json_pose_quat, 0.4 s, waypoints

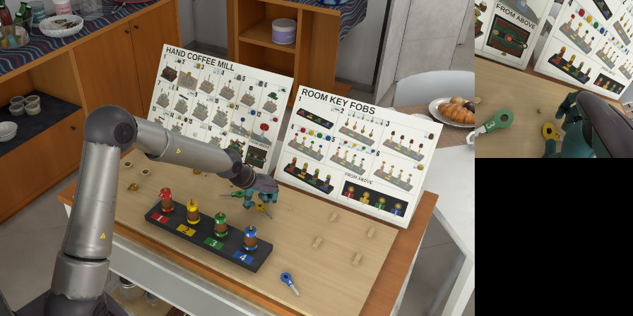R 646 39 846, 0 0 -100, 97 -25 0, 21, tips 16 22 107, 17 72 108, 6 43 74, -10 40 66, -21 39 59. Base. Camera -104 -610 1783, 56 55 -61, 69 -72 -1
{"arm": {"position": [0.646, 0.039, 0.846], "rotation": [0.001, -0.789, -0.614, 0.003], "gripper": 0.021, "thumb": [0.016, 0.022, 0.107], "index": [0.017, 0.072, 0.108], "middle": [0.006, 0.043, 0.074], "ring": [-0.010, 0.040, 0.066], "little": [-0.021, 0.039, 0.059]}, "base": [0.000, 0.000, 0.000]}

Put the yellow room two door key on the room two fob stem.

{"arm": {"position": [0.647, 0.038, 0.827], "index": [0.016, 0.072, 0.107], "middle": [0.006, 0.044, 0.074]}}
